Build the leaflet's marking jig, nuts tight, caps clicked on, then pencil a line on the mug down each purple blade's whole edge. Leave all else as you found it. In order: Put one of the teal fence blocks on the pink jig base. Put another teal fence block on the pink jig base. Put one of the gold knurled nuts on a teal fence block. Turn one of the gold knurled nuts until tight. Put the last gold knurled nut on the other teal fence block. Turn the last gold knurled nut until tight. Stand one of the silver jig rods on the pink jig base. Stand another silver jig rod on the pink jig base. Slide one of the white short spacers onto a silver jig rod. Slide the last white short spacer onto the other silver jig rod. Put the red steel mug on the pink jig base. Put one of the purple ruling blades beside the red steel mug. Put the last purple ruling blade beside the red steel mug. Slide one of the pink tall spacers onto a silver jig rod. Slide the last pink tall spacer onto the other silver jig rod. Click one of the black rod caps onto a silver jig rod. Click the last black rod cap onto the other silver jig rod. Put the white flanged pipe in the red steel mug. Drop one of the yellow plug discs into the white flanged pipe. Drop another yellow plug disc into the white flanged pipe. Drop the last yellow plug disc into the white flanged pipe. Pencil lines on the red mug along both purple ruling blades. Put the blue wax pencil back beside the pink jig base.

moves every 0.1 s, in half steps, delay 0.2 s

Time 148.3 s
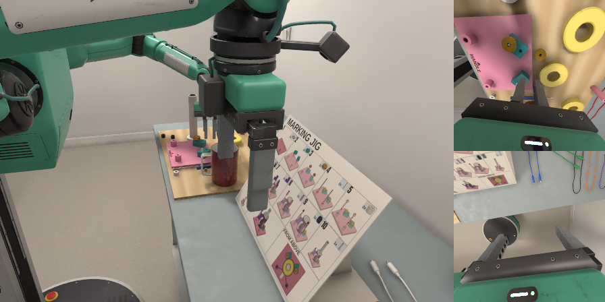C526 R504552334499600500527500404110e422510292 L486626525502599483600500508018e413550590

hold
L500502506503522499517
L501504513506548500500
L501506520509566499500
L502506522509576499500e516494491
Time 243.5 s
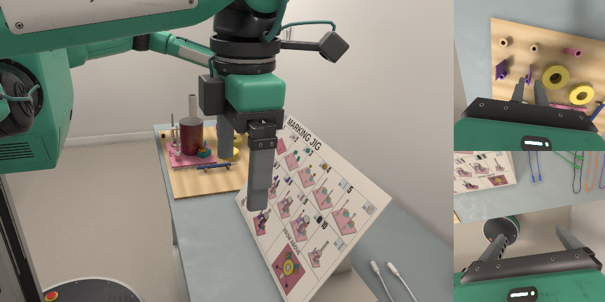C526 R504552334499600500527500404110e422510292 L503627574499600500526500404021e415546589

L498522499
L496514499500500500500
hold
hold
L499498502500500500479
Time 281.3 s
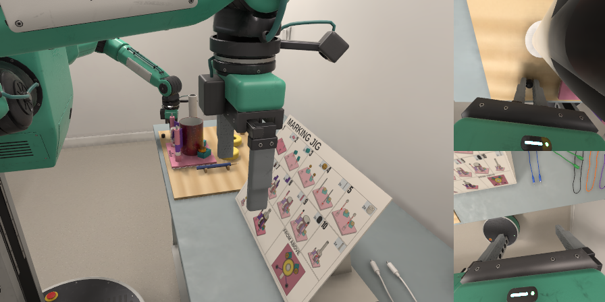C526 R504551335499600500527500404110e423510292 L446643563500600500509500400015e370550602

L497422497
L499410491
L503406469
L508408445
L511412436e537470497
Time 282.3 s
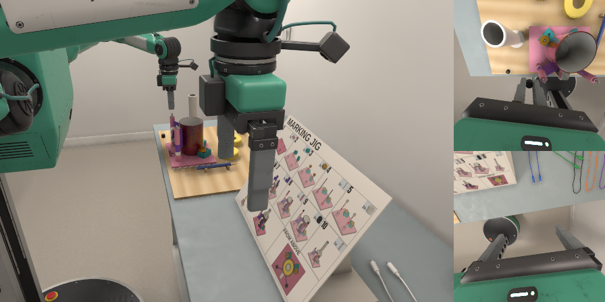C526 R504552334499600500527500404110e423510292 L449603544500600501509500400015e376538601

L503494475
L501498481
L500506489
L500514496
hold
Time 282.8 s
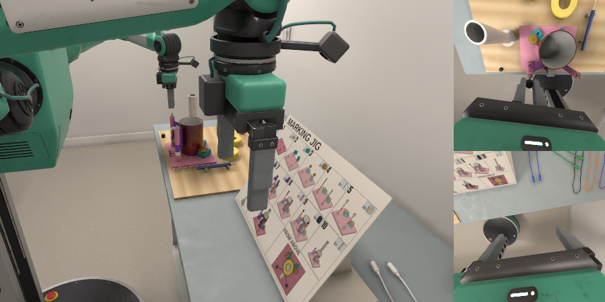C526 R504552334499600500527500404110e423510292 L451602538500600500509500400015e382537600

L497502501
hold
hold
L499512502
L499526502499500502500
L497528501
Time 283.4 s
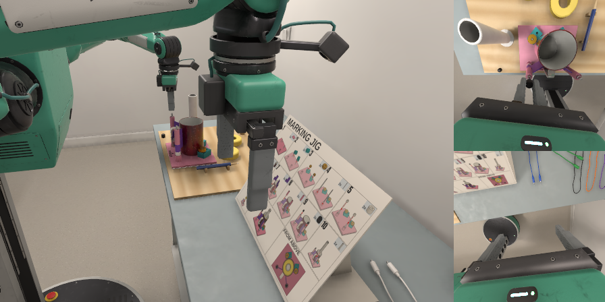C526 R504551334499600500527500404110e423510292 L451603538500600500509500400015e382538600

L497522501e504500500
L497512501
hold
hold
hold
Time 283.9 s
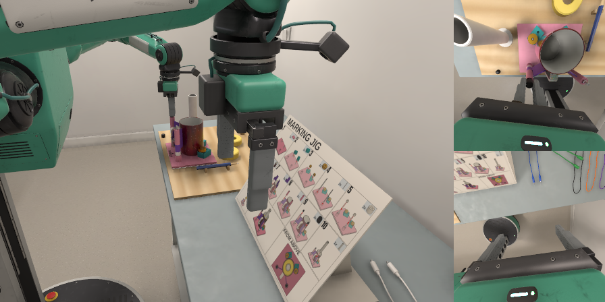C526 R504551334499600500527500404110e423510292 L451609538499600500509500400015e383538600

L497510503
L495516502
hold
hold
L497514503
hold
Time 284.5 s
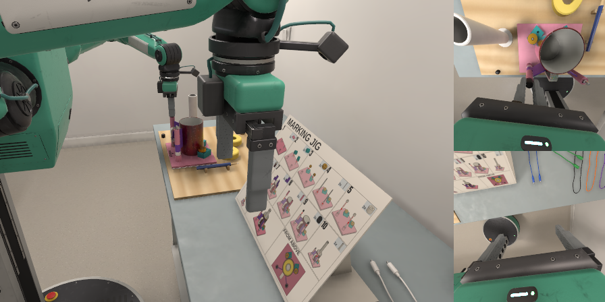C526 R504552334499600500527501404110e423510292 L451609538500600500509500400015e383538600

hold
L495508502
L497504501
L497502501
L497500501500500500513
hold
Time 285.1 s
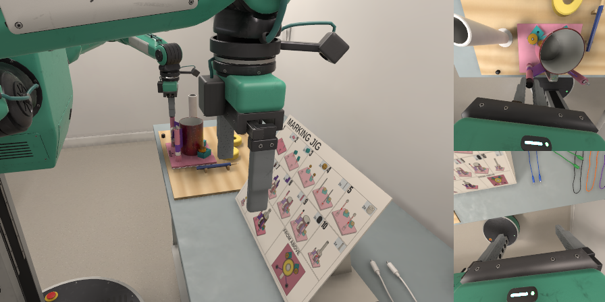C526 R504552334499600500527500404110e423510292 L451609538499600500509500400015e383538600

hold
hold
L498494499
L496476500
L495460502
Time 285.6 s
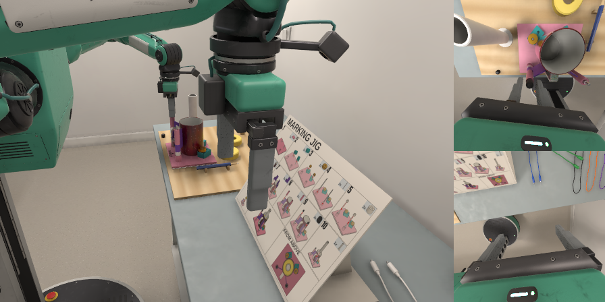C526 R504551334499600500527500404110e423510292 L451609538499600500509500400028e383538600

L493462506500498500503
L491474514
L483490528500496500500
L477504538500492500500
L477508538500492500500
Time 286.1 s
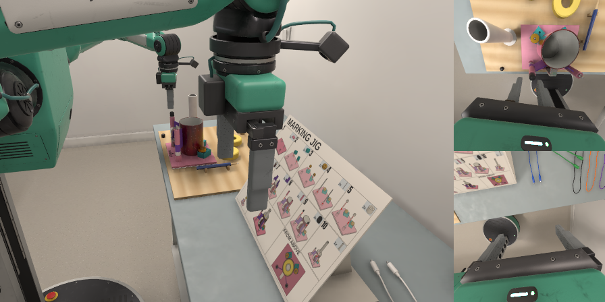C526 R504552334499600500527500404110e423510292 L449601541500600500511500401031e378537601

L482508532
L482524530500496500500
L480546535500494500500
L474570546500490500500
L469586554500490500500e455524500
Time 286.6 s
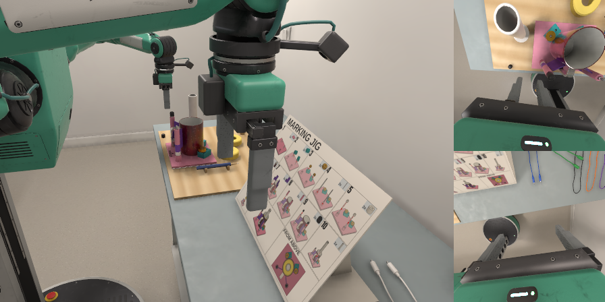C526 R504552334499600500527501404110e423510292 L444608551500600499516499401031e367542602

L469586554500490500500e458516499
L471578549503490499500
L477564538503494499500
L486550527500496500500
L492534514
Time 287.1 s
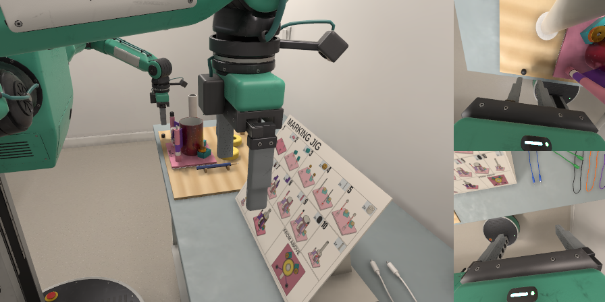C526 R504551335499600500527500404110e423510292 L436630564499600500525500403031e356547602

L496520505
L498508499
hold
hold
L498514499
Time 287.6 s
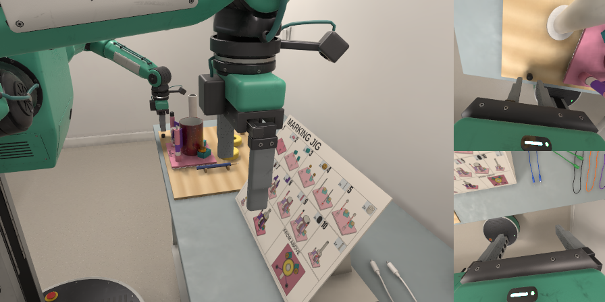C526 R504551335499600500527500404110e423510292 L435635566499600499526500403031e356548602

L498528499
L498532499501498498500
L498528499
L498520499
L498512499
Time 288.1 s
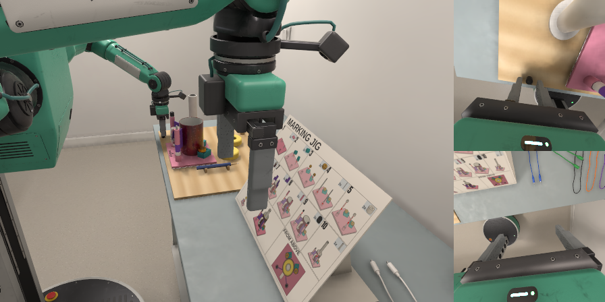C526 R504551335499600500527500404110e423510292 L435642565500600500526500404031e358549602

hold
hold
L498498499500500500477
hold
hold
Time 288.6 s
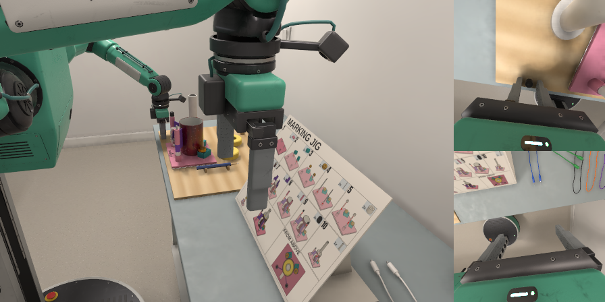C526 R504551335499600500527500404110e423510292 L435643565500600500527500404023e359550602

hold
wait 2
L498474499
L499448497
L503428486500496500500
L509416471500490500500
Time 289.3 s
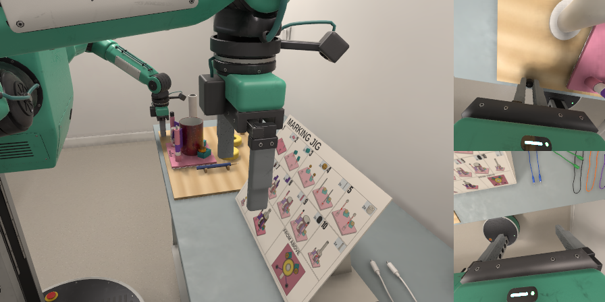C526 R504551335499600500527500404110e423510292 L435638565500600500527500404015e357549602

L518408453500484500500e525478501
L524402436500478500500e547472501
L526400431499476502500e558468500
L525406433499478502500e565468497
L525422435500478500500e569464494
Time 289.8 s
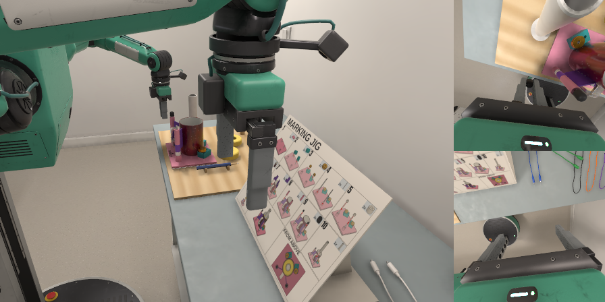C526 R504552335499600500527500404110e423510292 L441613552500600500542500409015e364543602

L522446436498478499500
L519470443498480499500
L518486453500484500500
L515494461500486500500
L516498459498486499500
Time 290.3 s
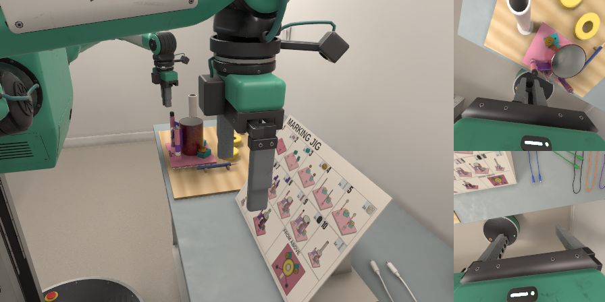C526 R504552334499600500527500404110e423510292 L447600536499600501559501419015e381536600

L523498438498480499500
L531498418500472500500e601476465
L533500414500470500500e601474459
L528500421498474499500
L520504441498480499500
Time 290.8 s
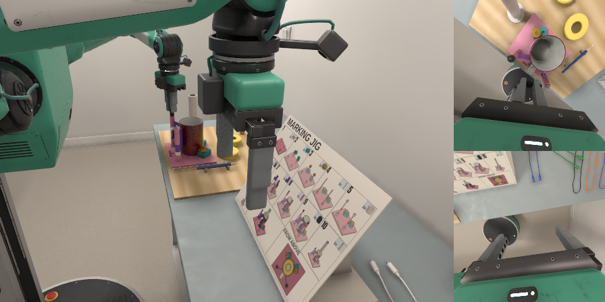C526 R504552334499600500527500404110e423510292 L455600518499600501575501434015e403530593

L513508460499486497500
L505514481499492497500
L500516496
L497510501
hold
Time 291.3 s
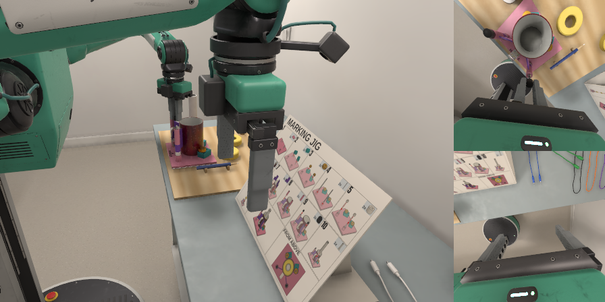C526 R504552334499600500527500404110e423510292 L459603508500600500582501443015e414531588

hold
L497512503
L497526503
L497528503499500502500
L497522501
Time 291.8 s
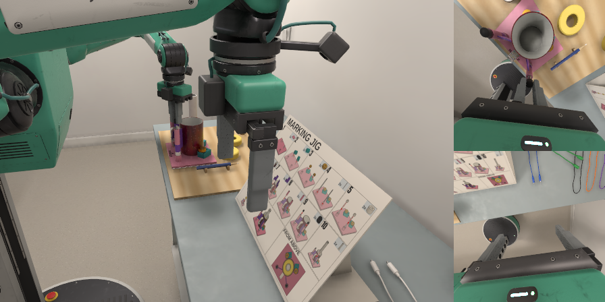C526 R504552334499600500527500404110e422510292 L458606508500600500582501443015e414532588

L497512501
hold
L497504501
hold
hold
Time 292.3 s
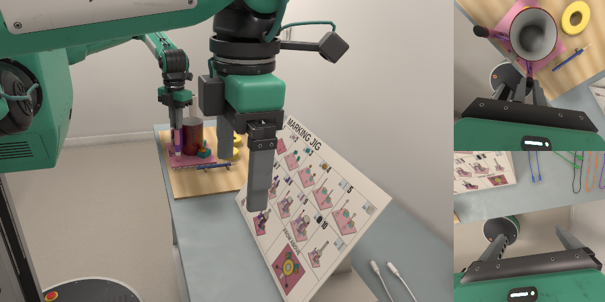C526 R504552334499600500527500404110e423510292 L459609508499600500582501443015e415534588

L497510503
L496516505
hold
hold
hold
L497510503
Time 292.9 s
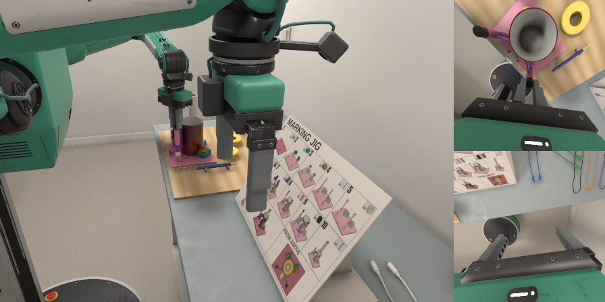C526 R504552334499600500527501404110e423510292 L459609508500600500582500443015e414534588

L496504500
L496502500
L497500501500500500513e504490495
Le504492495
hold
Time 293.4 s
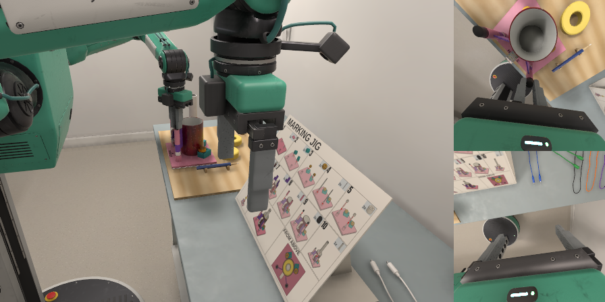C526 R504552334499600500527500404110e423510292 L459609508499600500582501443016e415533587

hold
L497494501
L496476500
L496460505500500500520
L500458517500504500500
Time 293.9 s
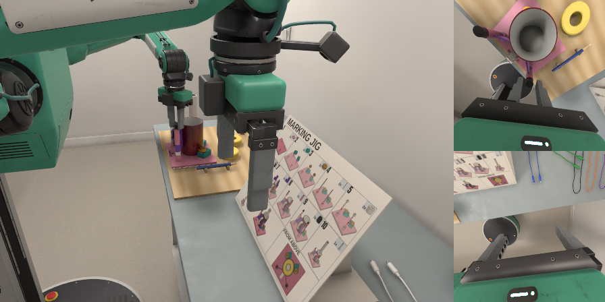C526 R504552334499600500527500404110e423510292 L458607508499600500582501443028e414532588

L502464535500512500500
L506474564500522500500
L511482590500530500500
L515484606500536500500e431506530
L517484609501540498500
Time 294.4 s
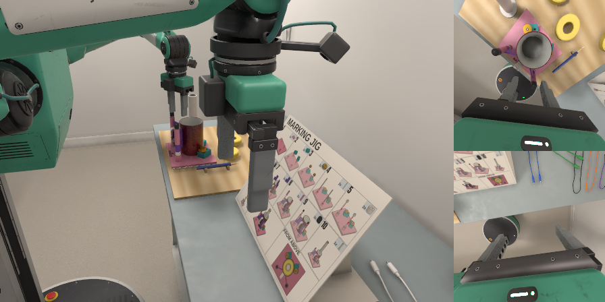C526 R504552334499600500527501404110e423510292 L460599521499600500572501431048e403531593

L513484601501538498500
L511486590502532501500
L511490573502526501500
L509492557500520500500
L505494543500516500500
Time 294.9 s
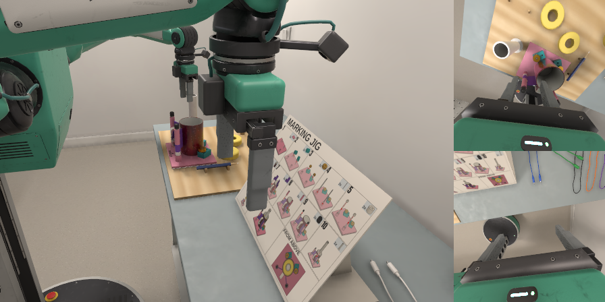C526 R504551334499600500527500404110e422510292 L465595547499600500546500411048e388534598

L502498533502512501500
L504498540503514499500
L506496552501518498500e484496503
L505494549500516500500e489496502
L504490536500512500500
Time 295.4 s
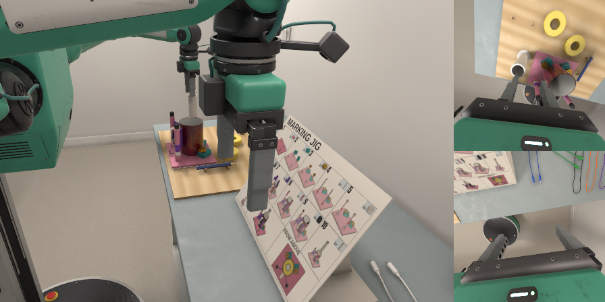C526 R504552334499600500527500404110e423510292 L467594559499600500532500405048e383535600

L501500520500508500500
L499506508
L497506501
hold
hold
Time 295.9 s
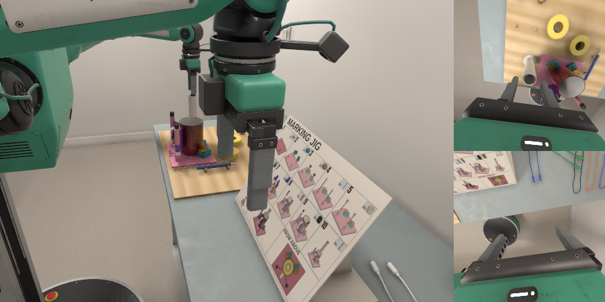C526 R504551335499600500527500404110e423510292 L467595564499600500526500403048e382536600

hold
L498522499
L498546499
L498556499
L500552500
L498538499
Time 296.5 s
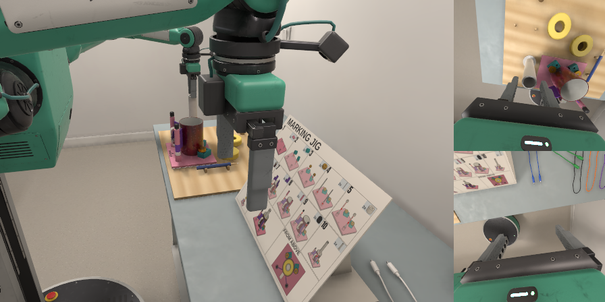C526 R504552334499600500527500404110e423510292 L467601564499600500526500403048e382538600

L497522501
L497508501501500498500
hold
hold
L498498499500500500476
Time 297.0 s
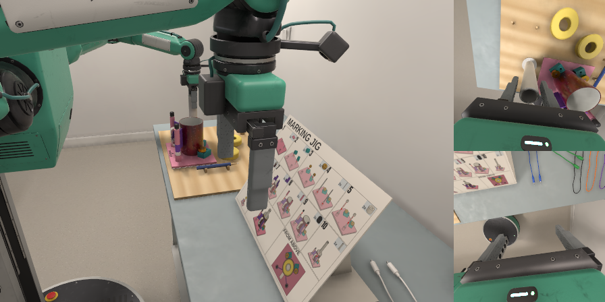C526 R504551335499600500527500404110e423510292 L467609564500600500526500403048e383540600

hold
hold
hold
hold
hold
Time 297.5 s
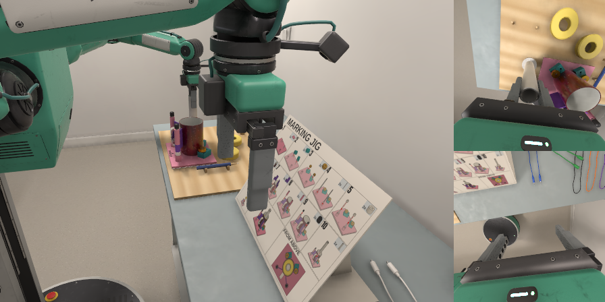C526 R504551335499600500527500404110e423510292 L468609564500600500526500403033e383540600

L498476499
L498450499e498482499
L498426499e496474499
L496412494e499474497
L498410478e508470495
L501416458
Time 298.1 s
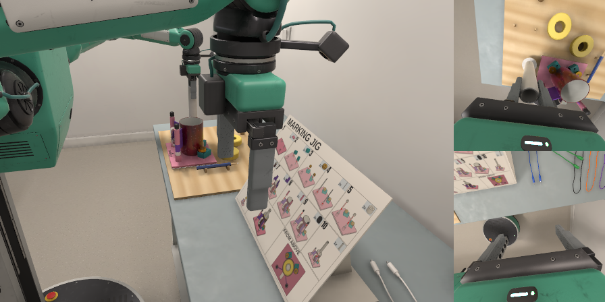C526 R504552335499600500527500404110e423510292 L467594564500600500526500403033e382536600

L502418445
L501422441
L499434446
L499450452
L500472460e524476488
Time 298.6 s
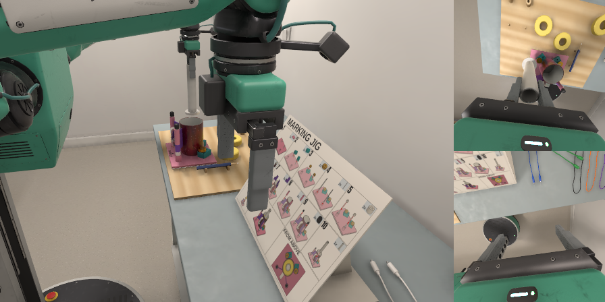C526 R504552334499600500527500404110e423510292 L468573550500600501526501404033e389527597

L501490464
L499496463
L499496457
L501492447
L501490441
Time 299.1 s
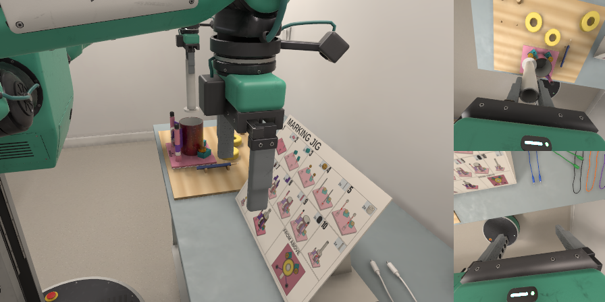C526 R504551335499600500527500404110e423510292 L469570539500600501526501404033e395523594

L500498449
L498508465
L497512484
L497512497e503498499
L497508503
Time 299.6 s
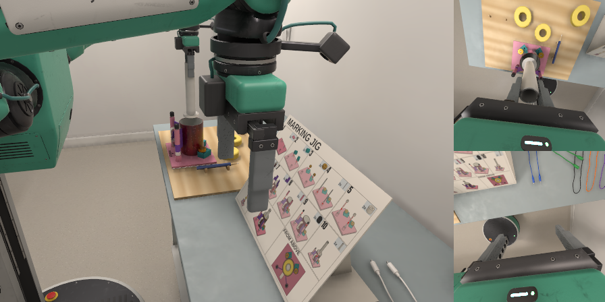C526 R504552334499600500527500404110e423510292 L470570527499600501526501404033e402521591

hold
L497498501
hold
L497502501
L497520501
L497542501
